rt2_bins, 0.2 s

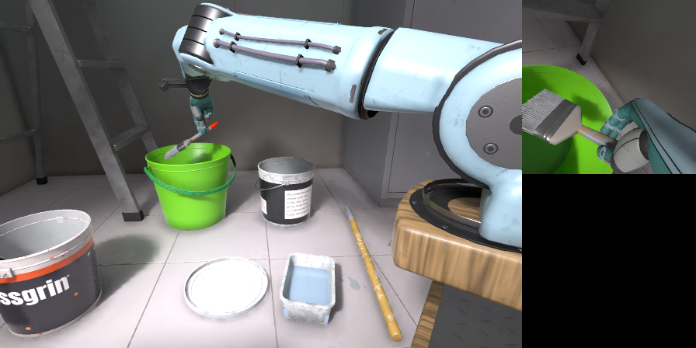R 1139 -374 322, -12 -10 -99, 82 -57 -5, 12, tips 15 32 124, 22 60 125, 5 59 125, -10 43 56, -22 42 51. Camera 354 292 517, 59 -74 -34, -79 -62 -2

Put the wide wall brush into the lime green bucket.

0 126 129 92 131 127 124 255 128 128 128 128 128 128 128 128 128 128 128 128 128 128 128
